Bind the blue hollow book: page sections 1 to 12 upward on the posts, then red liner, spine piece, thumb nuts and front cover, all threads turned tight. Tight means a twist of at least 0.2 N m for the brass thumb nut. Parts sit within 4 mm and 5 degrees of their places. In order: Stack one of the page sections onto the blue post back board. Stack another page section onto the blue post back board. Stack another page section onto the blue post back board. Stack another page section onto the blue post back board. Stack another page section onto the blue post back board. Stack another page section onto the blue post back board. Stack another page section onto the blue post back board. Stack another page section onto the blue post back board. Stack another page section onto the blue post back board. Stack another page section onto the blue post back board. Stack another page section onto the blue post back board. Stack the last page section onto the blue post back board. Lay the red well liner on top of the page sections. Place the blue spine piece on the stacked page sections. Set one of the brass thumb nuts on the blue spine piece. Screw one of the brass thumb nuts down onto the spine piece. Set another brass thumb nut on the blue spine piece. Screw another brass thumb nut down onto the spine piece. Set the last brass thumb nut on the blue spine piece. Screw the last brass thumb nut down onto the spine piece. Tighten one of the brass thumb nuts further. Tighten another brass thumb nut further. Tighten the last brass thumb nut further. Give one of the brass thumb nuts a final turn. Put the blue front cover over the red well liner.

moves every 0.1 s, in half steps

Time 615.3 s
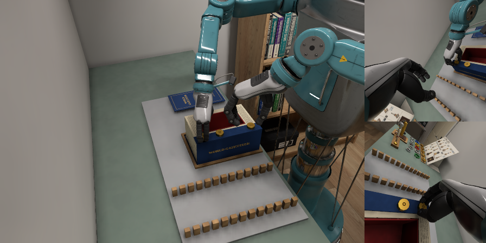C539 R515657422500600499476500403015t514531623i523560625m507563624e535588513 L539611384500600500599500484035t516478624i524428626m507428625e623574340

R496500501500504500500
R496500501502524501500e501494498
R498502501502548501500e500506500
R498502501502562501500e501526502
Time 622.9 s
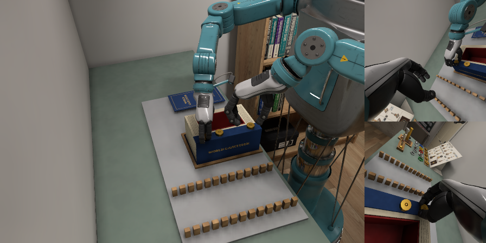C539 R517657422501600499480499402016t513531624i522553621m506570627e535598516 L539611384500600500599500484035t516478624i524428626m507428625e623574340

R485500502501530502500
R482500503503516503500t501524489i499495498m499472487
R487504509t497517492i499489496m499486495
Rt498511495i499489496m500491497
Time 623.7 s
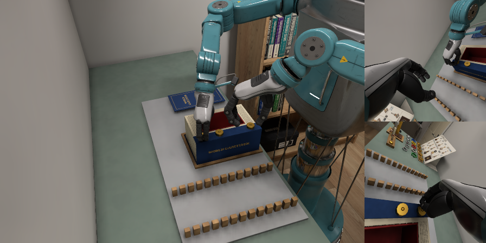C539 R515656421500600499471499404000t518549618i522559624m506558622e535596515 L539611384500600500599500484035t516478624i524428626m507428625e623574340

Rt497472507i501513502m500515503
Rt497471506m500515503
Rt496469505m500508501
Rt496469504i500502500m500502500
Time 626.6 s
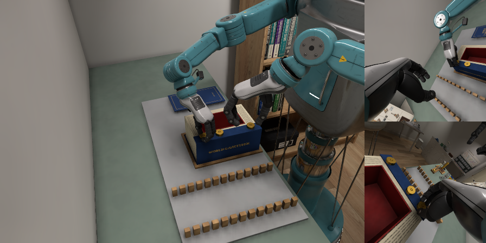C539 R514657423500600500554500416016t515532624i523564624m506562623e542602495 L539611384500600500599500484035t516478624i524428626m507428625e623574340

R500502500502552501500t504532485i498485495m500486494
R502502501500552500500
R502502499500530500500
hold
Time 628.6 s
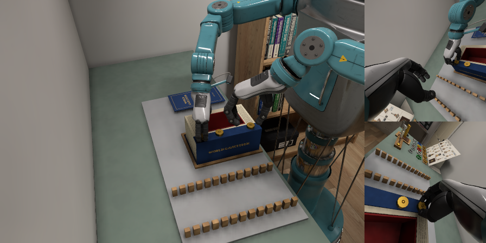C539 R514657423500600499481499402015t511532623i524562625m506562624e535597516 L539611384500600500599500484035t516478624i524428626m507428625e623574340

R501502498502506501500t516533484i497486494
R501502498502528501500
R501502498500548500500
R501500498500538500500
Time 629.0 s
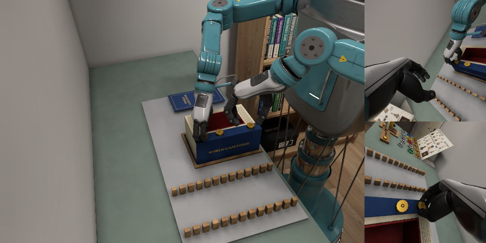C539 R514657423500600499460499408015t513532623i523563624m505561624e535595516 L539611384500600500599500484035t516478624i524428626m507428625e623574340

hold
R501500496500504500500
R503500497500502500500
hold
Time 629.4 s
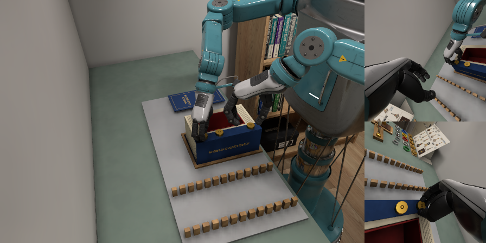C539 R514657423500600499457499410015t514532623i523563624m505561623e535594516 L539611384500600500599500484035t516478624i524428626m507428625e623574340

hold
R503502497502528501500
R503502497500550500500t515533484i497484495e503490484
R503500497500540500500
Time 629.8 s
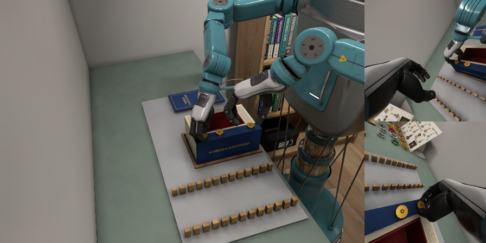C539 R514657423500600499439499420013t514533623i524564625m505558623e535593515 L539611384500600500599500484035t516478624i524428626m507428625e623574340

Ri497482494m500491496
hold
hold
R504502495501520498500
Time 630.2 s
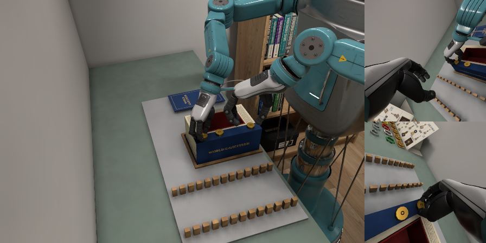C539 R514657424500600499436499423013t514532623i524564625m505557622e535593514 L539611384500600500599500484035t516478624i524428626m507428625e623574340

R506502495501534498500
R504502493500526500500
R504502493
hold
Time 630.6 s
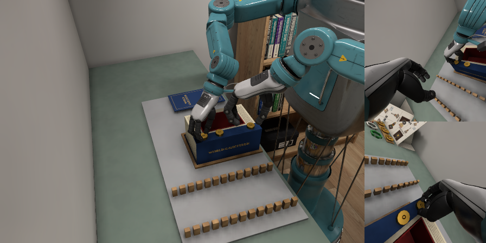C539 R514657424499600499426499433013t514532623i524564625m505557622e535594512 L539611384500600500599500484035t516478624i524428626m507428625e623574340

R504502495502502499500
hold
hold
R504502495501500498500t512526490i497486495m500494497
R504502493501496498500t504509498i499495499m500498499
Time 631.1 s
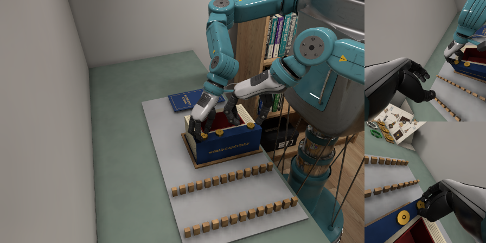C539 R514657424500600499426499433013t514532623i524564625m505557622e535593512 L539611384500600500599500484035t516478624i524428626m507428625e623574340

R504502493501482498500t500499500i500501500m500501500
R504502495502466501500t500499500m500502500
R506502495500450500500t501499499i500502500m500503500
R506502495500442500500t500498499i500503500m500503500
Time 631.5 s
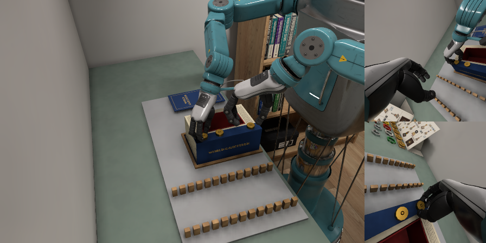C539 R514657423500600500442500418017t514530624i524566625m505559622e535593515 L539611384500600500599500484035t516478624i524428626m507428625e623574340

R506502495501442498500t500494500i500506500m500507501
R502502499500446500500t501491500i500510500m501511502
R500502500500446500500t501493501i500511500m502513502
R498500501500448500500t501497501i500503501m502508502
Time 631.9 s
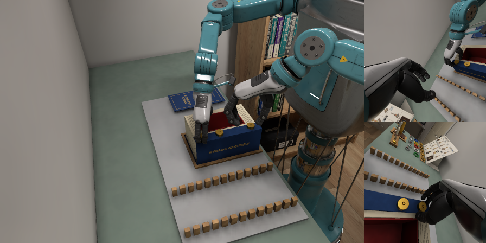C539 R515657423500600500479500402035t515522624i524575625m505569624e535596515 L539611384500600500599500484035t516478624i524428626m507428625e623574340

R500500500500450500500i500497501
R501502498500454500500t500504500i500498500m500500501
R501502498500470500500t500509500i500494500m500493501
R500500500500488500500t500512500i500490500m500488500
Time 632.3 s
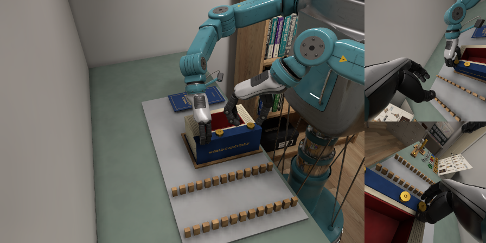C539 R515657423500600500510500400032t515525624i524573625m506571626e536600512 L539611384500600500599500484035t516478624i524428626m507428625e623574340

R499500502t500511500i500488500m500488500
R499502502502502501500t501502499i500497499m500497498
R499504502502504501500t502513495i499498498m499491495
Rt503525490i498493497m499485493
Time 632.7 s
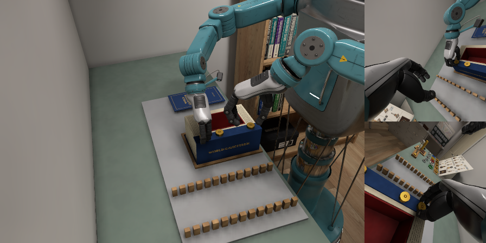C539 R515657423500600500510500401024t515528624i524564625m507570626e536600512 L539611384500600500599500484035t516478624i524428626m507428625e623574340

Rt504534485i498487495m499480491
R499502502500502500500
Rt505533486i498485495m499478491
hold
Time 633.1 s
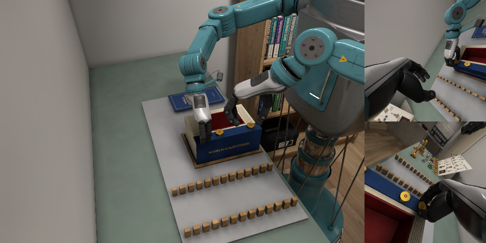C539 R514657423500600499509499400021t513530624i524564624m507571626e536600513 L539611384500600500599500484035t516478624i524428626m507428625e623574340

R500502500502506501500t506532486e498488499
R500502500504530501500i498488496
R500502500502556499500t507533486i498489496
R499502502501552498500
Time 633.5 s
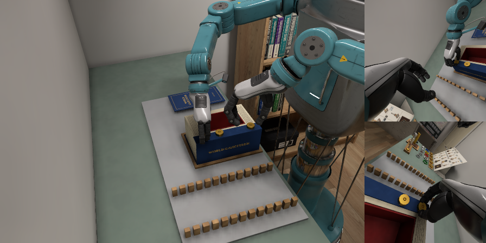C539 R515657423500600499490499401021t509530623i523560624m509572626e535596515 L539611384500600500599500484035t516478624i524428626m507428625e623574340

R496502501500528500500t513533486i499491497m496475490
hold
R493502502
Ri499494497m496474488
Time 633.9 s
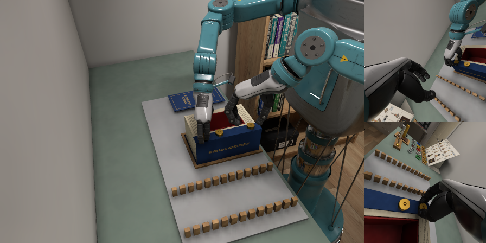C539 R516657422500600498479499402020t513531624i523559623m509573627e535594516 L539611384500600500599500484035t516478624i524428626m507428625e623574340

hold
R489502503502514501500
R489502503504532501500
R487502502504534501500
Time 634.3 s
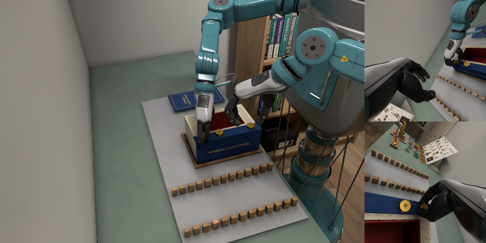C539 R517657422501600499471499404016t517534623i523556622m507573627e535593515 L539611384500600500599500484035t516478624i524428626m507428625e623574340

Rt502529486i499495498m498476490
Rt497515492i499492498m499478491
Rt497512494
Rt497512494i498490497
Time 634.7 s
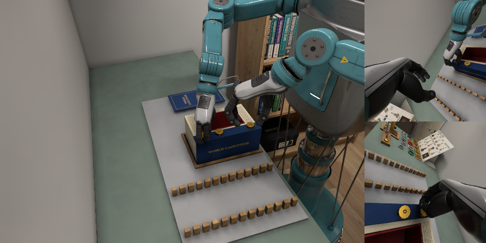C539 R516657421501600499464499407000t522550618i524559623m508567625e535593514 L539611384500600500599500484035t516478624i524428626m507428625e623574340

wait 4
Rt497511493
Ri499491497
Rt496510494
Rt495501498i500497499m498486494
Rt493484504i501507502m499496498
Rt492471506i501514503m499504500
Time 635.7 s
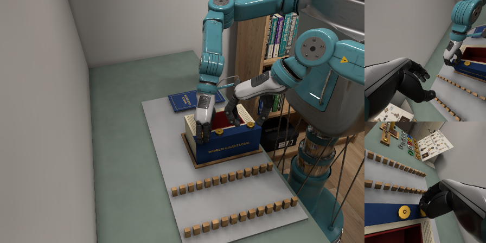C539 R516657421501600499464499407002t523548617i523562624m508568625e535593514 L539611384500600500599500484035t516478624i524428626m507428625e623574340

Rt492469507i501513503m499505500
Rt490468506i500508501m498504500
Rt487472504
Rt496492500i500500499
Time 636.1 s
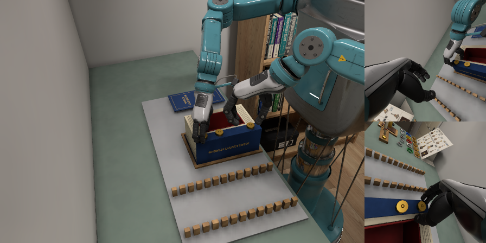C539 R514657423500600500463500407044t513513624i524573626m506571625e535592515 L539611384500600500599500484035t516478624i524428626m507428625e623574340

R501502498500500500500t501504500
R500502500t503508500
Rt502507501i500499500
Rt501504500m501502501
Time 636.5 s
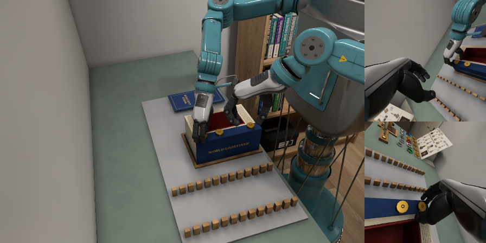C539 R514657423500600500463500407036t515520625i524572626m506571625e535592515 L539611384500600500599500484035t516478624i524428626m507428625e623574340

hold
Rm501503502
hold
R502502499500494500500
R502502499500480500500m500504501
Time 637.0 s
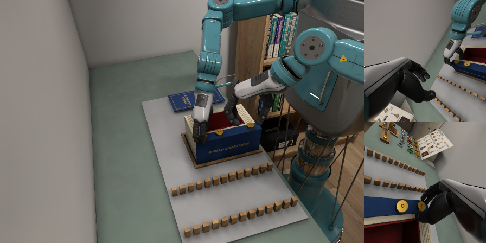C539 R514657423500600500464500407034t515522624i524571626m507571625e535592515 L539611384500600500599500484035t516478624i524428626m507428625e623574340

R502502499501466498500
R501504498501454498500
R501504498500446500500
R502502499500440500500
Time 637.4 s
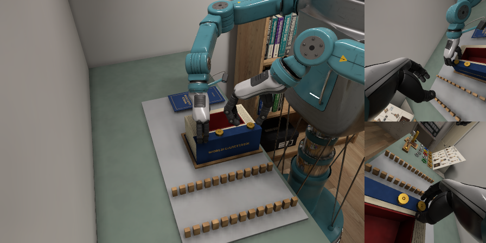C539 R514657423500600500499500400035t515522624i524571626m506571625e535597514 L539611384500600500599500484035t516478624i524428626m507428625e623574340

R505502497501436498500
R503502497501436498500
R501502498500438500500m500501500
R501500498500444500500m500498499
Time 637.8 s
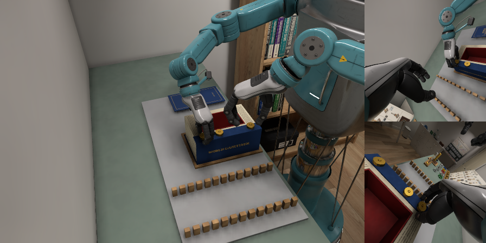C539 R514657423500600500543500410036t515522624i524572626m506574626e539602504 L539611384500600500599500484035t516478624i524428626m507428625e623574340

R502500499500452500500t500502500i500496499m500496499
R502500499500470500500t500508500i500490500m500491500
Rt500511500i500488500m500488500
Rt500511500i500501500m500488500
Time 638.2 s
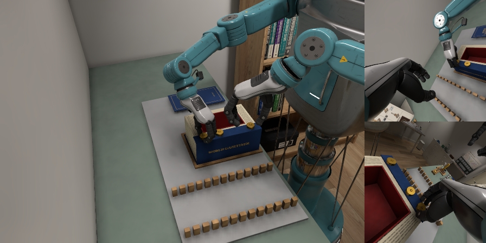C539 R515657422501600499558499419026t515526625i524568627m507565626e543601493 L539611384500600500599500484035t516478624i524428626m507428625e623574340

Rt500503499i500496498m500501499
R498504506502502501500t501514495i499491496m500496496
R499504504502504501500t503526490i498485496m499489494
Rt503526490i498487496m499487494
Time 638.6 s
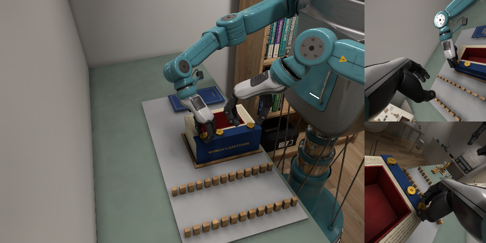C539 R515657423501600500557499418020t515530624i523562624m506568625e542601494 L539611384500600500599500484035t516478624i524428626m507428625e623574340

Rt503525490m499485494
Rt503526490i499489497m500484494
Rt503527490i498487496m500489497
R501500498501504502500t503528489i498486496
